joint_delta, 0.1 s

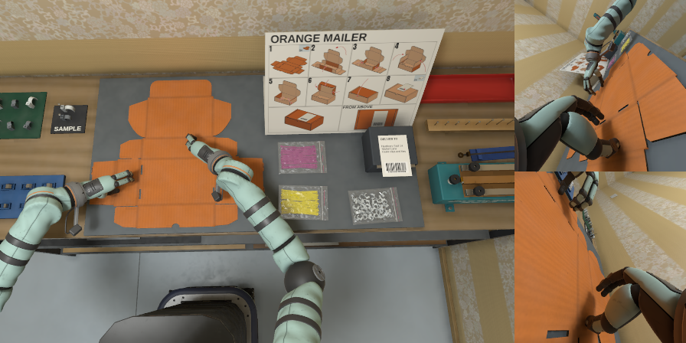R joints 41 22 -31 80 51 -42 -17, 615 -59 831, 49 8 -87, 49 80 35, 41, tips 8 15 104, 18 69 106, 4 69 105. L joints 25 40 -23 99 85 -55 -28, 511 157 832, 29 -22 -93, -44 84 -33, 40, tips 18 -17 104, 18 -70 105, 4 -69 105. Torso joints 248. Base. Camera 256 -208 1808, 28 0 -96, -2 -100 0

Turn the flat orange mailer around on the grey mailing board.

R457507506564473476533512t509487501i500500500m500500500 L515498505458533502454511t491512501i500500500m500500500 B500500500
